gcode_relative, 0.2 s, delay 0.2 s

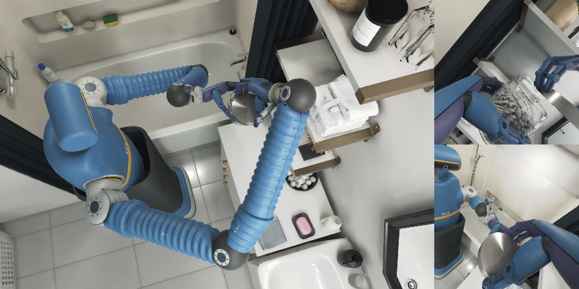R 587 -140 1552, -24 -2 -97, -19 98 3, 98, tips 15 -12 142, 23 101 142, 6 102 143, -11 99 138. L 590 -79 1463, 59 -81 0, -81 -59 0, 103, tips 13 15 142, 23 -103 142, 6 -104 142, -11 -105 137. Camera 396 -534 2419, 7 34 -94, 96 -27 -2

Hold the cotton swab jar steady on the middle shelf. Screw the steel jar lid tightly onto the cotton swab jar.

T1 G91 G1 X0.1 Y-0.2 Z-0.1 A0.0 B0.0 C0.0 S83.4
T1 M100 (middle) -1.5 0.1 -0.4
T2 G91 G1 X-1.2 Y-17.4 Z0.3 A0.0 B0.1 C-0.8 S88.1
